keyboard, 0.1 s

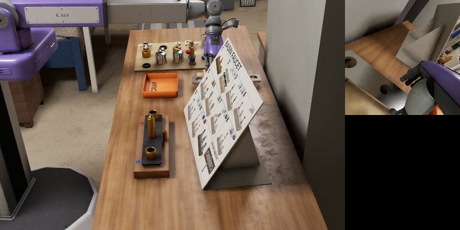R 144 761 1520, 0 100 0, -1 0 -100, 62, tips 15 9 122, 21 86 123, 4 87 123, -12 87 119, -28 88 105. Camera 824, -2 53 85, 100 4 0

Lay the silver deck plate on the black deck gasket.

> f8
